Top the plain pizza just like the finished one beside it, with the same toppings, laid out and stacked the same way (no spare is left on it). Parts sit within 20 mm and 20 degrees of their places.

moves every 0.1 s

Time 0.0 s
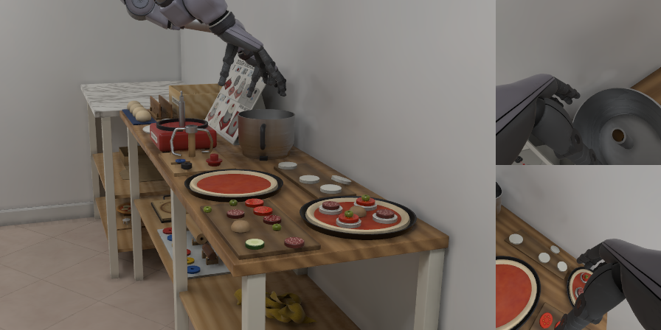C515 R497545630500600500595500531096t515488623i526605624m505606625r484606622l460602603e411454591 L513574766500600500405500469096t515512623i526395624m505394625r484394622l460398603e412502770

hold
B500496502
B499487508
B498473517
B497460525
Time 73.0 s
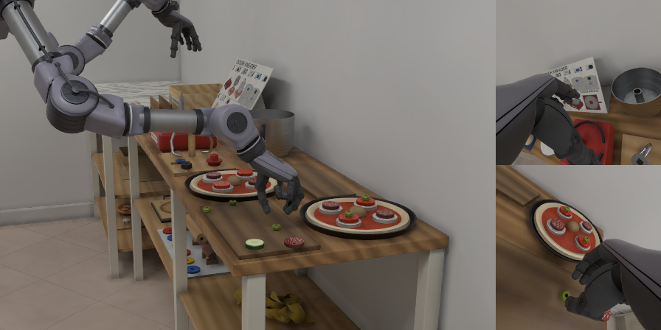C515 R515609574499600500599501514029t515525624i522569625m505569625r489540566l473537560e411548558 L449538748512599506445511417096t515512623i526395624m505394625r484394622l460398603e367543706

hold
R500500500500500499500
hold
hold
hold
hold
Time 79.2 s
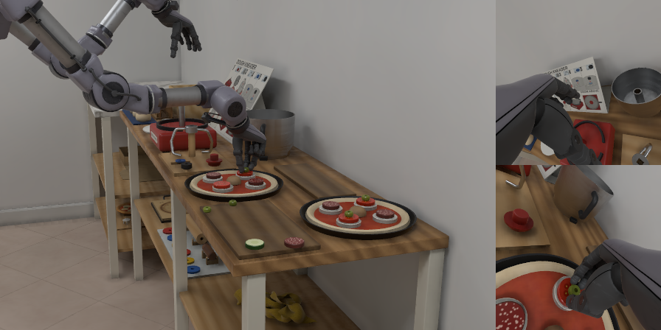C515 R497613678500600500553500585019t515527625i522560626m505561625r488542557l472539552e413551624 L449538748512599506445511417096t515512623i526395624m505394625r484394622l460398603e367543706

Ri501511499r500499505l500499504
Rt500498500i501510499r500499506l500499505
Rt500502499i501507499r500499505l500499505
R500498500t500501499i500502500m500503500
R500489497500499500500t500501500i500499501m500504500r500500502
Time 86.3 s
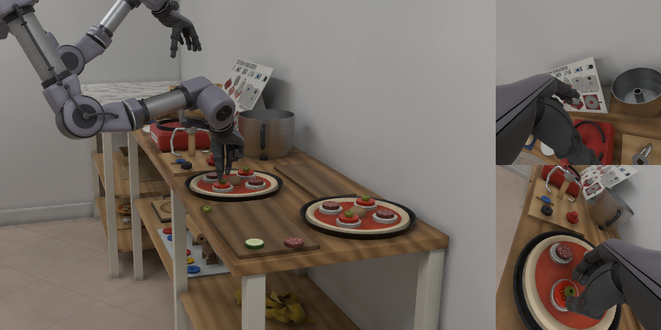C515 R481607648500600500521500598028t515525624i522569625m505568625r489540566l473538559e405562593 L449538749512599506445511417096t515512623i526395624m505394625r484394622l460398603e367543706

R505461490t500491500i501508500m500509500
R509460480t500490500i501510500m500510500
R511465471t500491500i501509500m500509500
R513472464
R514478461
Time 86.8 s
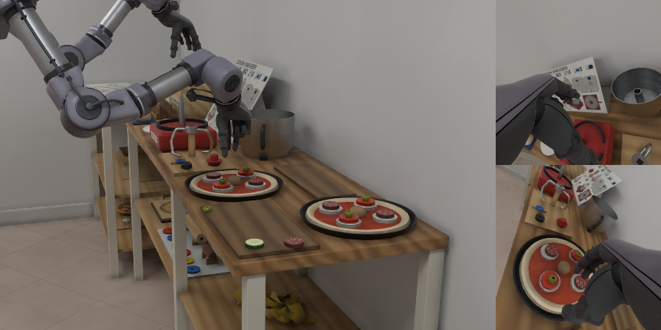C515 R487588634500600500521500598053t515513625i524581625m505581625r489540566l473538560e411557579 L449538748512599505445511417096t515512623i526395624m505394625r484394622l460398603e367543706

R516480460
R515482461
R511485469
R508489477
R504495489
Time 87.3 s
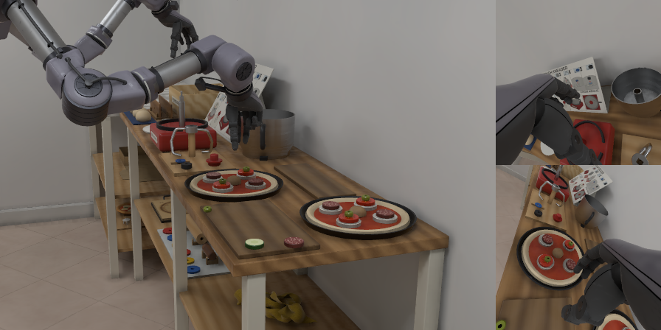C515 R493580617500600500521500598054t515512625i524581625m505582625r489540566l473538560e418545560 L449538748512599505445511417096t515512623i526395624m505394625r484394622l460398603e367543706

hold
R500500500
R500500500
hold
hold
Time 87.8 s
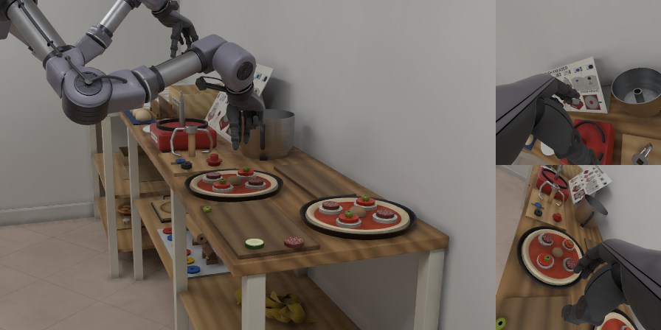C515 R493580617500600500521500598054t515512625i524581625m505582625r489540566l473538560e418544559 L449538748512599506445511417096t515512623i526395624m505394625r484394622l460398603e367543706

hold
hold
hold
hold
hold
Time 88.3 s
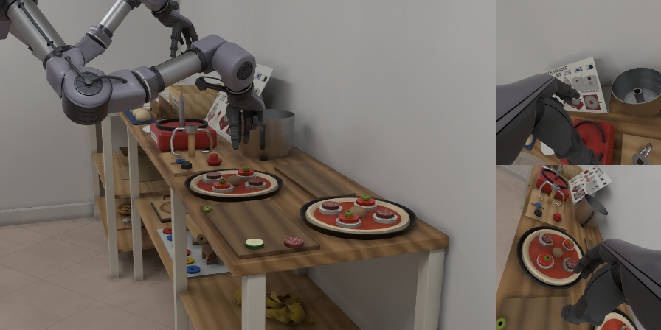C515 R493580617500600500521500598054t515512625i524581625m505582625r489540566l473538560e418544559 L449538748512599506445511417096t515512623i526395624m505394625r484394622l460398603e367543706

done
